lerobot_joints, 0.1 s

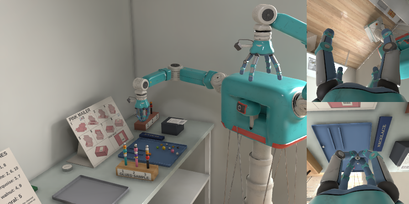R joints 50 90 -49 93 -85 87 33, 425 -522 987, 0 0 -100, -96 29 0, 10, tips 0 -12 122, 12 0 123, 0 11 123, -12 0 123. L joints 150 61 -115 64 -42 115 -46, 401 290 1399, 1 0 -100, 25 -97 1, 126, tips 0 73 123, 73 0 123, 0 -73 123, -73 0 123. Torso joints 462. Base. Camera 1399 1105 1713, -52 -80 -31, -83 55 -4
{"right_j1.pos": 50.1, "right_j2.pos": 89.8, "right_j3.pos": -49.3, "right_j4.pos": 93.3, "right_j5.pos": -84.7, "right_j6.pos": 86.8, "right_j7.pos": 33.3, "right_grip.pos": 8, "right_thumb_x.pos": 0.0, "right_thumb_y.pos": -12.5, "right_thumb_z.pos": 122.4, "right_index_x.pos": 11.6, "right_index_y.pos": 0.0, "right_index_z.pos": 122.8, "right_middle_x.pos": 0.0, "right_middle_y.pos": 10.7, "right_middle_z.pos": 123.0, "right_ring_x.pos": -11.6, "right_ring_y.pos": 0.0, "right_ring_z.pos": 122.6, "left_j1.pos": 150.0, "left_j2.pos": 60.7, "left_j3.pos": -115.4, "left_j4.pos": 64.4, "left_j5.pos": -41.6, "left_j6.pos": 115.3, "left_j7.pos": -45.6, "left_grip.pos": 100, "left_thumb_x.pos": 0.0, "left_thumb_y.pos": 72.7, "left_thumb_z.pos": 123.1, "left_index_x.pos": 72.8, "left_index_y.pos": 0.0, "left_index_z.pos": 123.1, "left_middle_x.pos": 0.0, "left_middle_y.pos": -72.8, "left_middle_z.pos": 123.1, "left_ring_x.pos": -72.8, "left_ring_y.pos": 0.0, "left_ring_z.pos": 123.1, "t1.pos": 462.4, "forward.pos": 0.0, "left.pos": 0.0, "turn_left.pos": 0.0}

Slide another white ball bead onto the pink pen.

{"right_j1.pos": 44.9, "right_j2.pos": 99.3, "right_j3.pos": -48.0, "right_j4.pos": 92.5, "right_j5.pos": -78.7, "right_j6.pos": 84.0, "right_j7.pos": 27.5, "right_grip.pos": 0, "right_thumb_x.pos": 0.0, "right_thumb_y.pos": -3.6, "right_thumb_z.pos": 117.6, "right_index_x.pos": -3.1, "right_index_y.pos": 0.0, "right_index_z.pos": 114.1, "right_middle_x.pos": 0.0, "right_middle_y.pos": -4.2, "right_middle_z.pos": 114.3, "right_ring_x.pos": 2.3, "right_ring_y.pos": 0.0, "right_ring_z.pos": 114.7, "left_j1.pos": 150.0, "left_j2.pos": 60.8, "left_j3.pos": -115.4, "left_j4.pos": 64.5, "left_j5.pos": -41.6, "left_j6.pos": 115.3, "left_j7.pos": -45.6, "left_grip.pos": 100, "left_thumb_x.pos": 0.0, "left_thumb_y.pos": 72.7, "left_thumb_z.pos": 123.1, "left_index_x.pos": 72.8, "left_index_y.pos": 0.0, "left_index_z.pos": 123.1, "left_middle_x.pos": 0.0, "left_middle_y.pos": -72.8, "left_middle_z.pos": 123.1, "left_ring_x.pos": -72.8, "left_ring_y.pos": 0.0, "left_ring_z.pos": 123.1, "t1.pos": 462.4, "forward.pos": 0.0, "left.pos": 0.0, "turn_left.pos": 0.0}
